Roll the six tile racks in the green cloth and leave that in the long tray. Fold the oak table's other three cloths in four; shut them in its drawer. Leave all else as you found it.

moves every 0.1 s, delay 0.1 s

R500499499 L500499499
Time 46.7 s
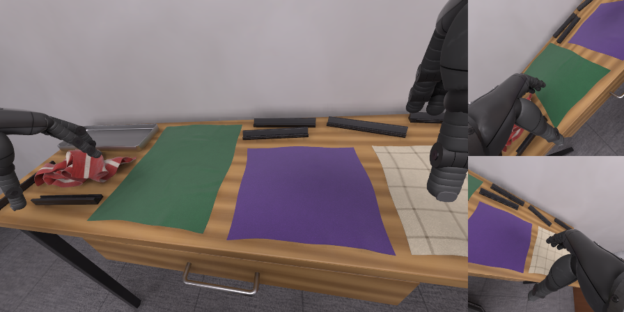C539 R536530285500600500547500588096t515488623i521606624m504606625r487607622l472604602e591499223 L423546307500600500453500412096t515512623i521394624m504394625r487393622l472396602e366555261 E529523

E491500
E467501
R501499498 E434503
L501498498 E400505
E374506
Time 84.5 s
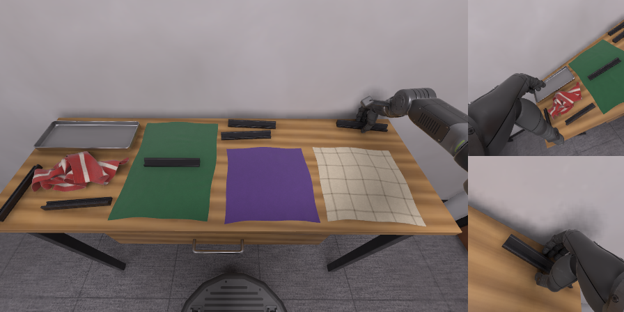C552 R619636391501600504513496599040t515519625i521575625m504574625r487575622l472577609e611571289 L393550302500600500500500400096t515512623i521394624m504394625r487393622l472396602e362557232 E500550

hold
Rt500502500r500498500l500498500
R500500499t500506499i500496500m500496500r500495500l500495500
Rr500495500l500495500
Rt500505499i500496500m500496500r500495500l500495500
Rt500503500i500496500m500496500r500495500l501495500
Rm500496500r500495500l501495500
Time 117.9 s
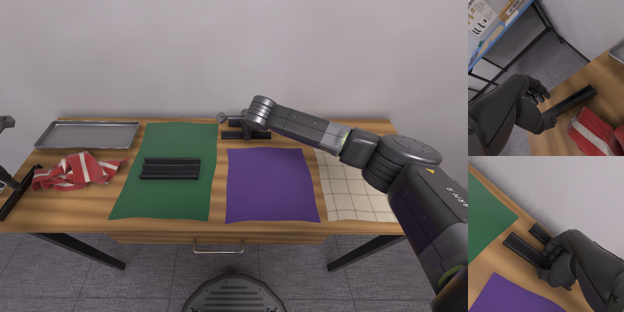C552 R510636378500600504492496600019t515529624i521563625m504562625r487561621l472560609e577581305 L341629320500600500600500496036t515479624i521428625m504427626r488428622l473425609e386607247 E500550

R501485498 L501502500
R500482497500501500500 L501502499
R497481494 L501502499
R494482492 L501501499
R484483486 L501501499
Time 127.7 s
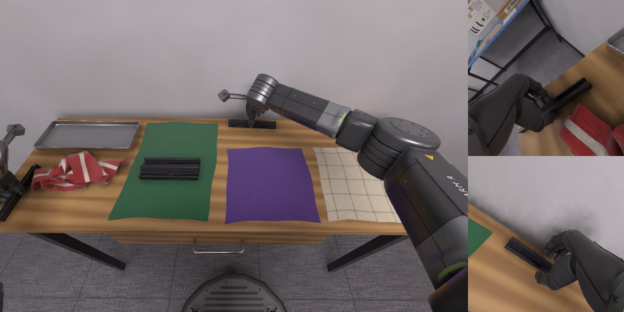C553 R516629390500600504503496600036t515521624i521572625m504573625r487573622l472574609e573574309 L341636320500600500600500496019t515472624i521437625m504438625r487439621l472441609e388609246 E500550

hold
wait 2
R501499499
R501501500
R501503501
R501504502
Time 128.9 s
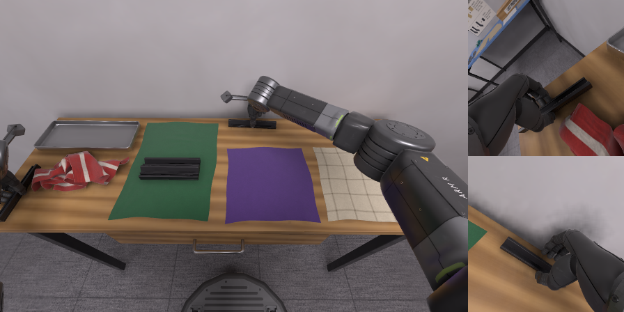C552 R516631392500600505503495600036t515521624i521572625m504572625r487573622l472574609e572575309 L341636320500600500600500496019t514472624i521437625m504438625r487439621l472441609e388610246 E500550

Rm500501500
hold
R501498500
R501499500501501501500
R500500500503501501500m500502500
R501502499505501500500
R501503498507501500500
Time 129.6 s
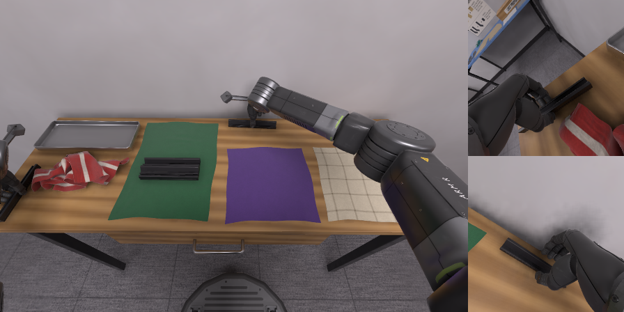C552 R516631392500600508504492600036t515521624i521572625m504572625r487573622l472574609e573576308 L341636320500600500600500496019t514472624i521437625m504438625r487439621l472441609e388610246 E500550

R501504498506502500500
R501505498
R501504499m500499500
R500504499
R500504499499500500500
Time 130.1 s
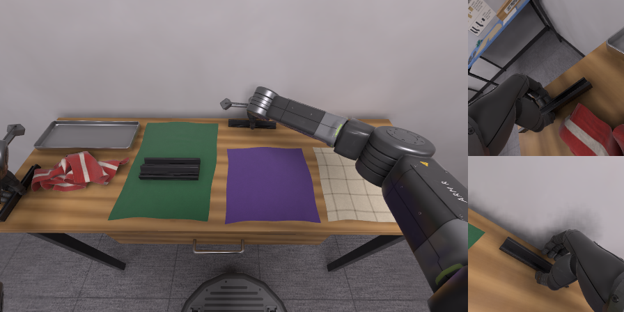C552 R516633392500599513506487599036t515521624i521572625m504573625r487573622l472574609e573578307 L341636320500600500600500496019t514472624i521437625m504438625r487439621l472441609e388610246 E500550

R501504499498500500500 Lt500483495i500509497r501503499
R501503499496500500500
R501503499495499501500
R501502499496499501500
R501501499497499500500
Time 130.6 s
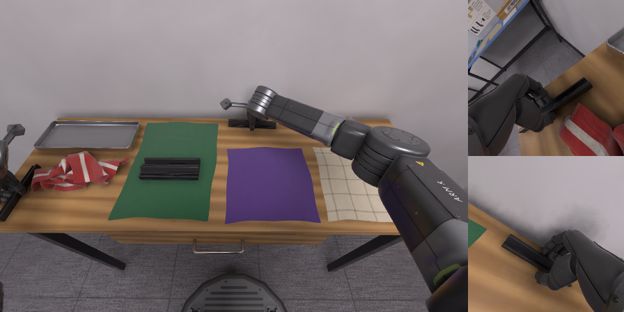C553 R516635392500600507505493600036t515521624i521572625m504572625r487573622l472574609e572578308 L341636320500600500600500496019t515472624i521438625m504438625r488439621l472441609e388610246 E500550

R501500498498500500500
R501499499
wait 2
Rt500501500i500499500m500499500r500499500l500499500
Rt500505500i500495500m500495500r500495500l500495500
hold
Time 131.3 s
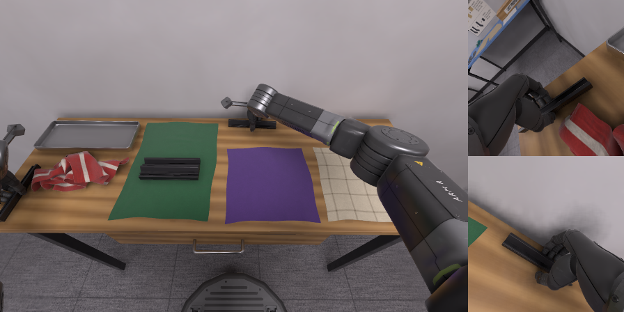C553 R516636391500600505505495600035t515522624i521571625m504572625r487573622l472574609e571578308 L341636320500600500600500496019t515472624i521438625m504438625r488439621l472441609e388609246 E500550

Rt500505500i500495500m500495500r500495500l500495500
Rt500504500i500495500m500495500r500495500l501495500
Rt500504500i500495500m500495500r500495500l501494500
Rt500504500i500495500m500495500r500495500l500495500
Rt500502500i500499500m500500499r500494500l500496500
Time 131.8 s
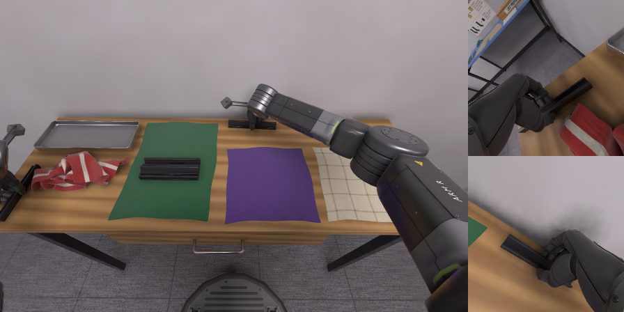C552 R516636392500600506505495600021t515527625i521564626m504564626r487564622l473564609e571578308 L341636320500600500600500496019t515472624i521438625m504438625r488439621l472441609e388610246 E500550

Rt500509497i499497498m500499499r500496500
Rt501517495i499494498m500498499r500498499
Rt501518494i499492497m500496499r501497499
Ri500490497m500495498l500499500
Ri500489497 Lt501483495
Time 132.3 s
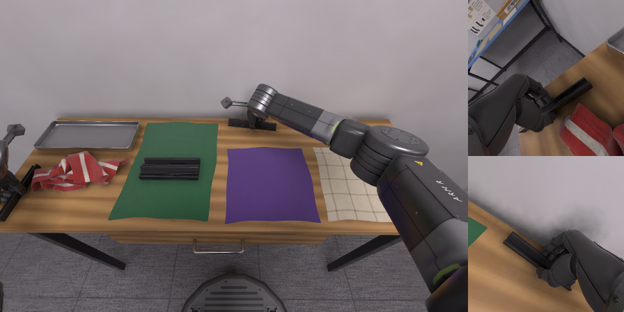C553 R516636391500600505505495600019t516530624i521564625m504563625r488562622l473561609e571578308 L341636320500600500600500496019t515472624i521438625m504438625r488439621l472441609e388609246 E500550

Rr500497499
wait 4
R501495498
R500491498
R500485496500499500500t499516495m501496499
R500483494
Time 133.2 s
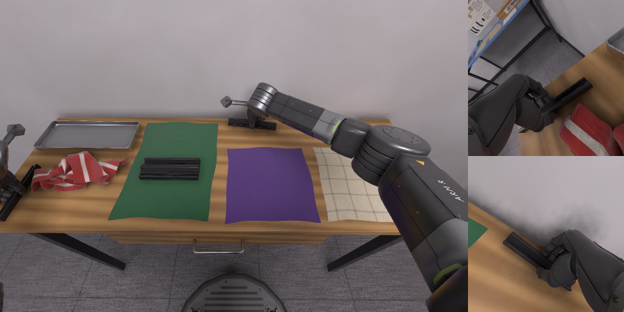C553 R516633391500600505505495600019t516530624i521564625m504563625r487562622l473561609e572577308 L341636320500600500600500496019t515472624i521438625m504438625r488439621l472441609e388609246 E500550

R498481492499499499500
R495483490499499499500
R485483485499498500500e500491503
R476484480499498501500e496492503
R465483475498497501500
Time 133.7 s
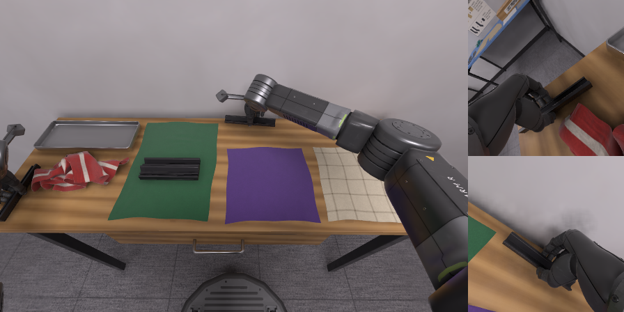C553 R511625385500600504503496600019t516529624i521564625m504563625r487562622l473561609e573573309 L341636320500600500600500496019t515472624i521437625m504438625r488439621l472441609e388609246 E500550

R457484471498497500500
R452486469498497500500
R451488469498497500500
R454490471498497501500e471496504
R458493473498497501500e472496503
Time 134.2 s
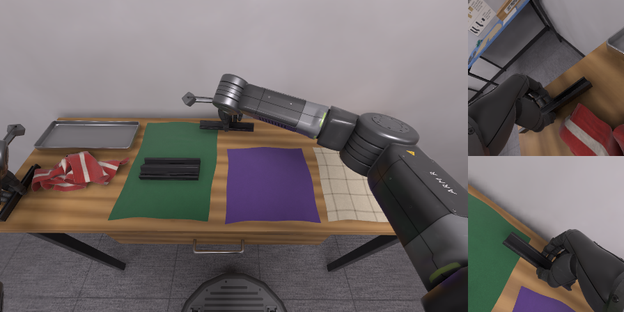C552 R491620373500600501498499600019t516529624i521564625m504563625r487562622l473561609e565573311 L341636320500600500600500496019t515472624i521437625m504438625r488440621l472441609e388610246 E500550

R463496476498498501500
R468498478498498500500
R470499479498498500500
R471500480498498500500
R472501480498499501500e478493500
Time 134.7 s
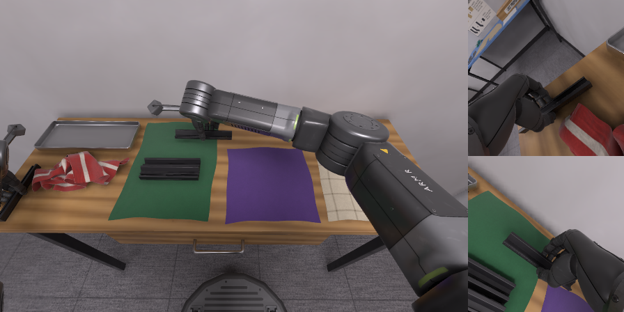C552 R473619361499600498494502600019t516529624i521564625m504563625r487562622l473561609e550573311 L341636320500600500600500496019t515472624i521437625m504438625r488440621l472441609e388610246 E500550

R472501481498499501500e477488501
R474502482498499500500t498516495i500490497r500497499e477491499
R475504482498498500500
R476505482498498500500
R477507483
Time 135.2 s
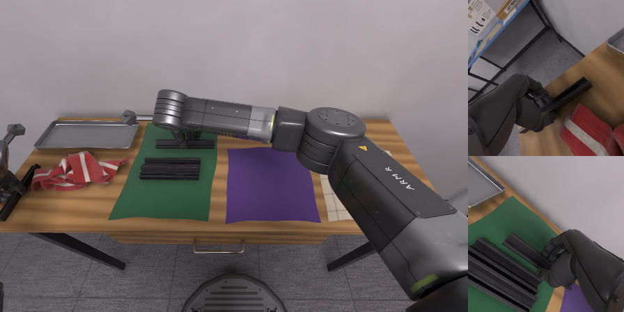C552 R460621352499600494492506600019t515529624i522564625m504563625r487562622l473561609e540570310 L341636320500600500600500496019t515472624i521437625m504438625r488440621l472441609e389610246 E500550

R478508484498499500500
R480510486
R484509488498499500500
R489507491
R495503495
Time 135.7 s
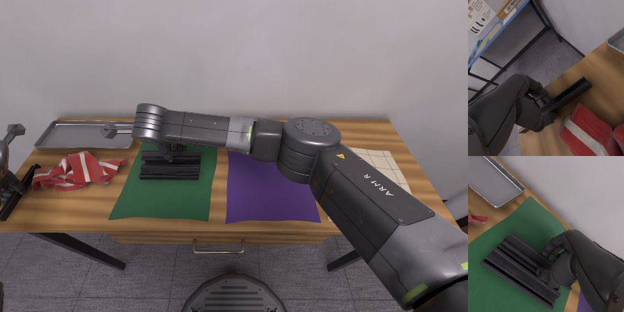C552 R451625347499600491491508599019t515529624i522564625m504563625r487562622l473561609e533572308 L341636320500600500600500496019t515472624i521437625m504438625r488440621l472441609e389610246 E500550

hold
hold
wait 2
R501500499
R501501499i499491497r501496498
R501502500
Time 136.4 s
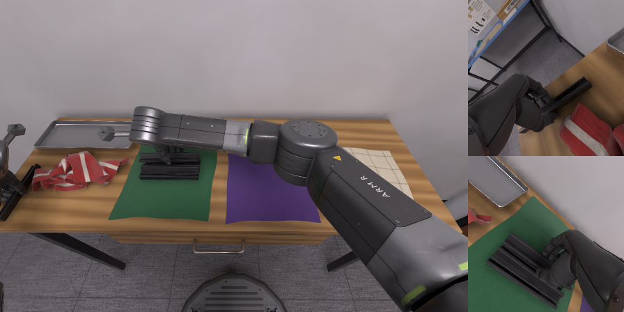C552 R450627346499600491490509599019t515529624i521564625m504563625r487562622l473561609e531573307 L341636320500600500600500496019t515472624i521437625m504438625r488440621l472441609e389610246 E500550

R501502499
R501502499
R501502499r500498499
R501502499500501501500
R501502499 Lt499483496m500504499
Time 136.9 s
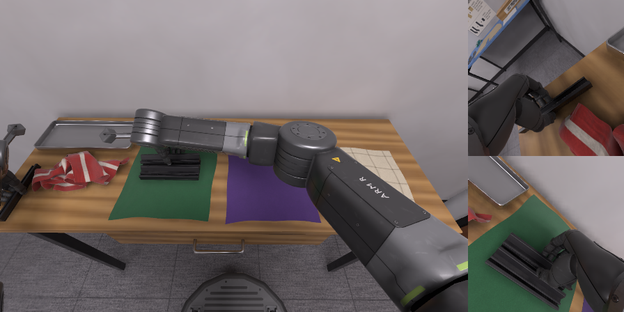C552 R450628346499600491491509599019t515529624i521564625m504563625r487562621l473561609e531574307 L341636320500600500600500496019t515472624i521437625m504438625r488440621l472441609e389610246 E500550

R501502499
R501501500500500500500
hold
hold
Rt500515496m500495498
hold
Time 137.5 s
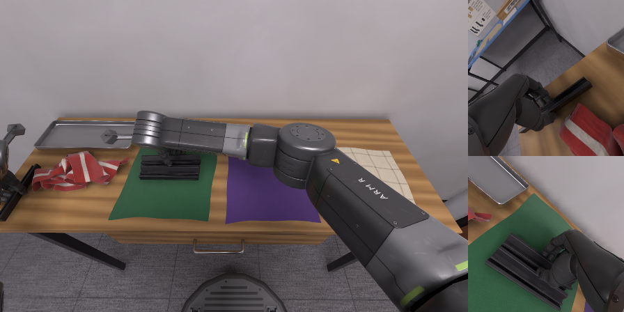C552 R450629346499600491491509599019t515529624i521564625m504563625r487562621l473561609e531575306 L341636320500600500600500496019t515472625i521437625m504438626r488440621l472441609e389610246 E500550

Rt500512497i500493498m500496498
Rt500504499i500498500m500499500r500499500
R501498498500501500500t500500499i500501500m500501500r500501500l500501500
Rt500499500i500502500m500502500r500502500l500502500
R501499498500501500500t500499500i500502500m500502500r500503500l500503500
